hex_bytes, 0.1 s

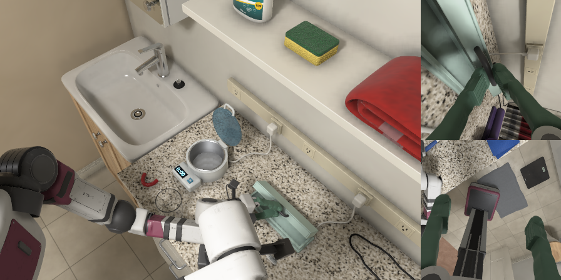R -1 660 193, 0 100 0, -10 0 -99, 100. L 135 992 489, 89 40 20, 34 -90 28, 7. Camera 1086, -4 80 60, 100 5 0

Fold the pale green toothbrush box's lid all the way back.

800800800800800800000800800800800800800ED9
